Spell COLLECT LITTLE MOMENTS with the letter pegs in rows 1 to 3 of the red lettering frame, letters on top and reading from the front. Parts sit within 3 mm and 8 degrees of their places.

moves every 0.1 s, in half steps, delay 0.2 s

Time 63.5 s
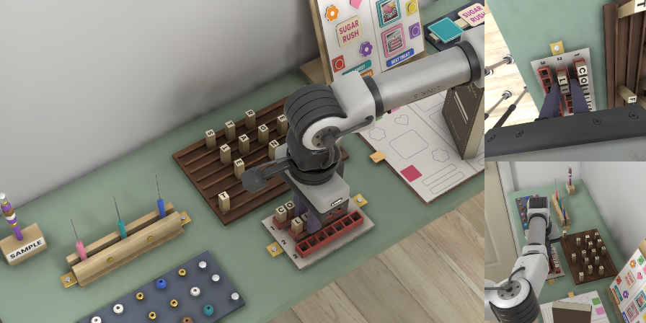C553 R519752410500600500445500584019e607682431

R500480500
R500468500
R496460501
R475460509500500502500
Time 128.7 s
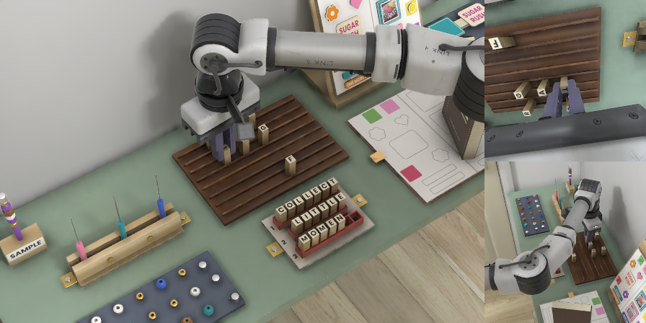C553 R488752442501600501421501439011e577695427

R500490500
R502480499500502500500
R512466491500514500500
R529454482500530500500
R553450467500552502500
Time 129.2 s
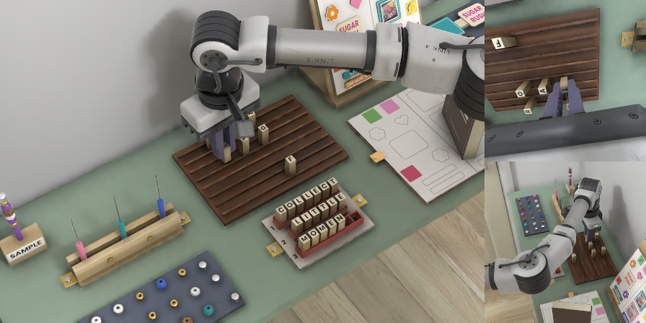C553 R488749442501600501420501440011e578693427

R574456454498574500500
R592470439498594500500
R602484431498604500500
R609496429498610500500e605488508
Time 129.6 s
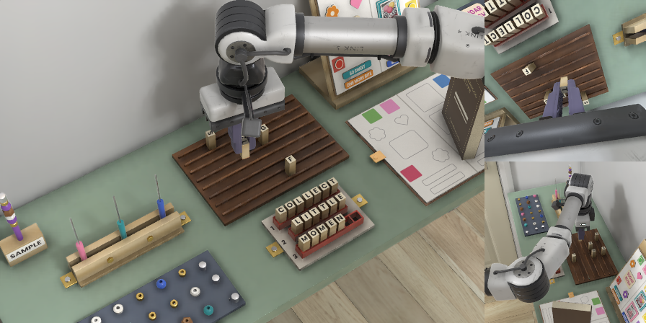C553 R500740434500600501402500478011e593687430

R609502429498610500500e602488501
R600508433498602500500e592484495
R586512440498588500500
R564514455498566500500
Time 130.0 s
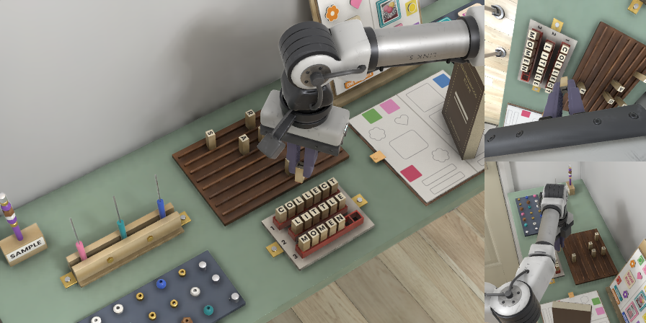C553 R522739420500600501415499552011e614683431

R542512469498544500500
R520506484498522500500
R507502496
hold
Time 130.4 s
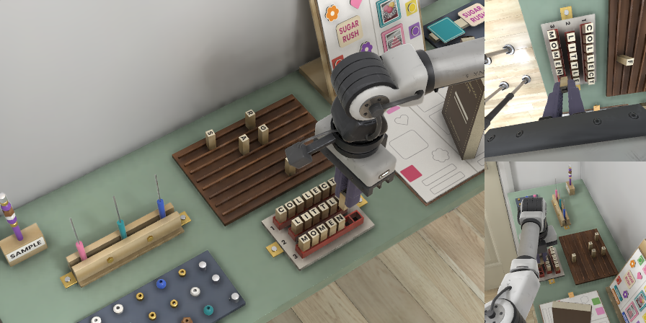C553 R534741411500600500444500583011e623681429

R500500500
R500502500
R500508500500500498500
R500516500
R500526500
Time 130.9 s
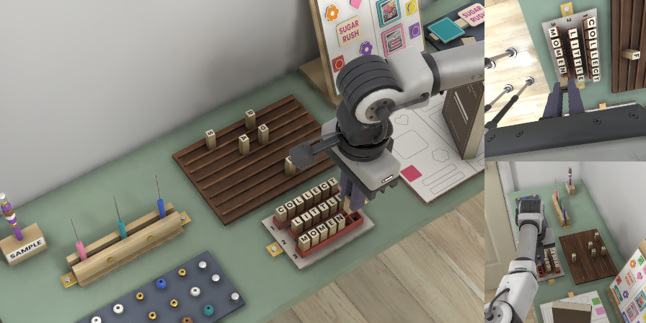C553 R535742411500600500445500584011e623682429

R500530500
R500528500
R500524500
R498520500
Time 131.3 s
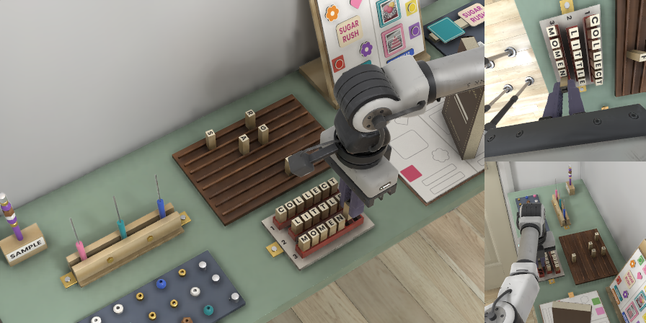C553 R535747411501600500445501584011e623684430

R500516500
R500514500
R500512500
hold
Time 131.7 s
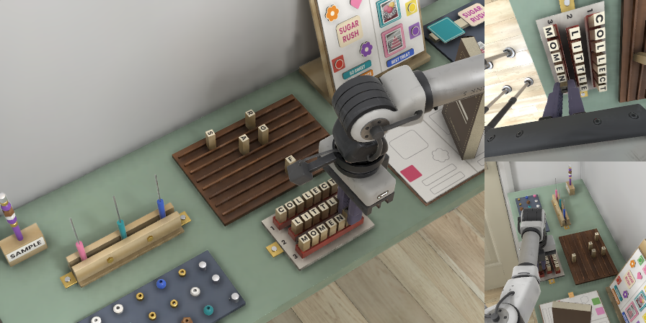C553 R535751411501600500445501584011e622686430

R500502500
hold
hold
R500502500500500500510
R500502500500500500508
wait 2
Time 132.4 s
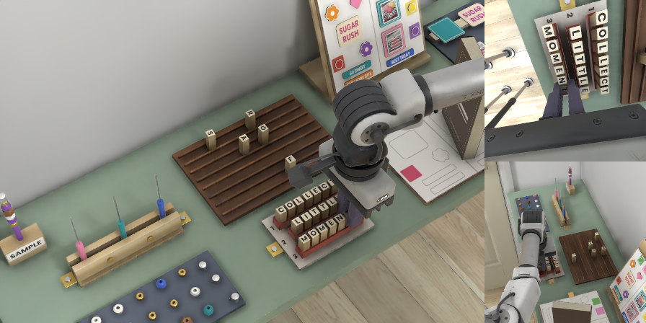C553 R535752411501600500445500584011e622686430

hold
hold
R500494500
R500486500
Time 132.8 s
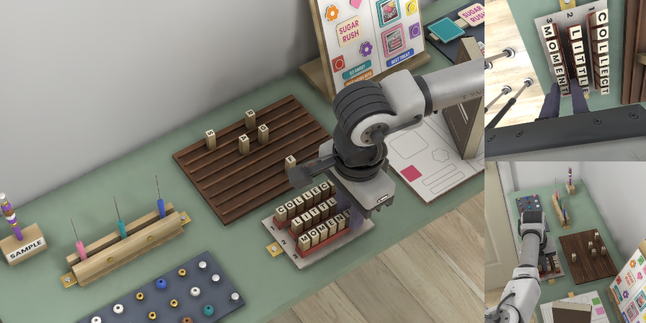C553 R535752411501600500445500584019e622686430

R500474500
R500462500
R495460505500496500500
R483462512500488500500
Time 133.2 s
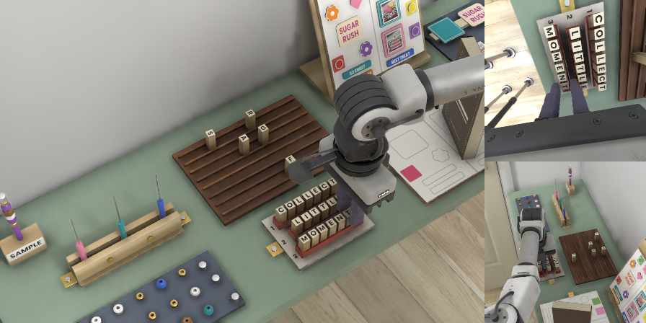C553 R535747411501600500445500584019e623684430

R465472525500472498500
R445486541503456497500
R426496555505442495500
R411500566507430496500
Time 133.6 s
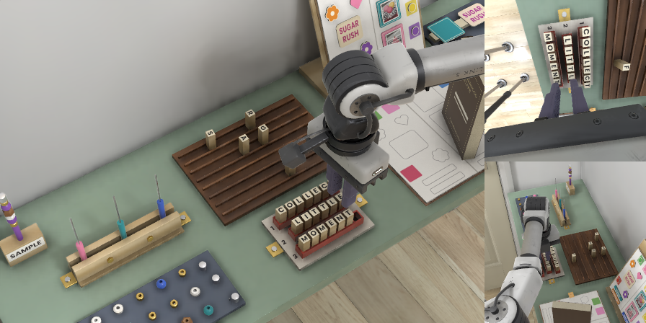C553 R528741416502600501430501572019e616682430

R401500572507420497500
R396502576509416498500
R394502578508416500500
R396502576508418500500
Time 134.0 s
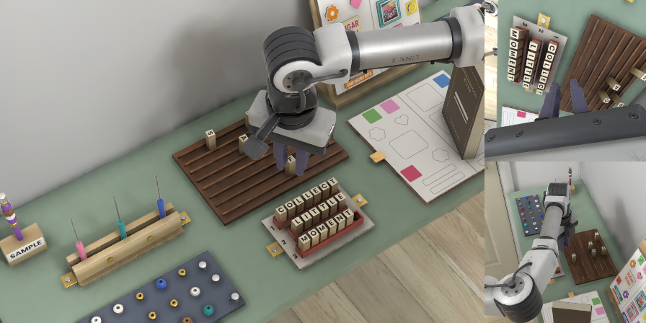C553 R508741431503600507403501525019e597684430

R405506572508424502500
R416508563509432504500
R435512551507446504500
R453510536506462501500
